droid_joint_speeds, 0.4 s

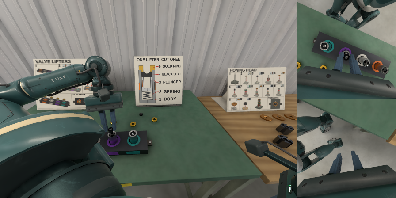R joints 96 37 -82 134 -78 95 17, 289 -100 66, 0 1 -100, 99 -17 0, 30. L joints 88 108 -67 139 -52 103 -87, 186 328 102, -20 -28 -94, -82 58 0, 19. Torso joints 287. Base. Head 42 33. Camera 96 59 385, 62 56 -54, 67 -74 0

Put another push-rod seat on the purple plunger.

[0.00, 0.00, 0.00, 0.00, 0.00, 0.00, 0.00, 0.73, -0.04, 0.05, -0.08, 0.06, -0.08, -0.10, -0.04, 1.00, 0.000, 0.000, 0.000, 0.000, 0.00, 0.00]
